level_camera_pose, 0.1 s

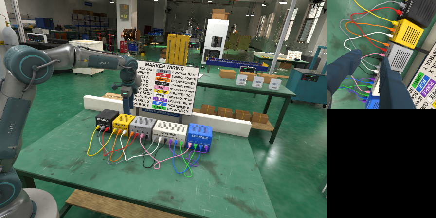R -148 414 904, 2 97 24, 15 -24 96, 45. Base. Camera 1481, 3 41 91, 100 -8 0
R463603476502597524515476596045 B500500500

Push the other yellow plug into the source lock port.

R467601474505597523520476595045
